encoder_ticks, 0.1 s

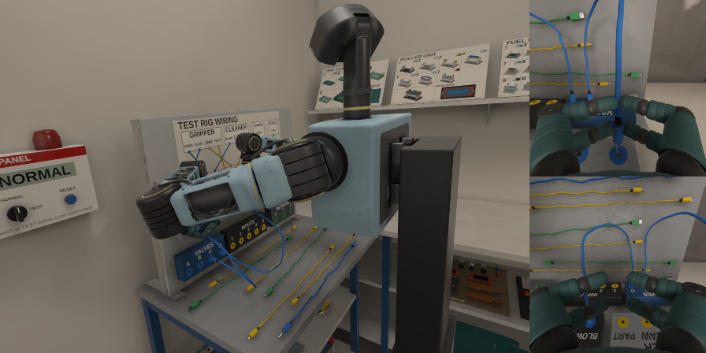R joints 76 26 -73 103 79 -103 -16, 437 -53 275, 0 0 -100, 0 100 0, 20, tips 19 -18 109, 19 18 109, -19 18 109, -19 -18 109. L joints 73 33 -76 90 75 -94 -36, 508 131 213, 0 0 -100, 1 100 0, 0, tips 19 8 109, 19 -8 107, -19 -11 107, -19 13 107. Torso joints 861. Base. Camera -187 670 602, 60 -77 -23, -80 -60 -8
2912,2342,1215,3218,2950,879,1862,20,19,-18,109,19,18,109,-19,18,109,-19,-18,109,2874,2423,1180,3072,2901,980,1639,0,19,8,109,19,-8,107,-19,-11,107,-19,13,107,861,0,0,2048

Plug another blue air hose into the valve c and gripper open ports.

2912,2343,1215,3218,2951,879,1862,19,19,-18,109,19,18,109,-19,19,110,-19,-18,109,2875,2417,1180,3056,2899,982,1629,0,19,-6,96,19,10,90,-19,7,90,-19,-7,90,861,0,0,2048
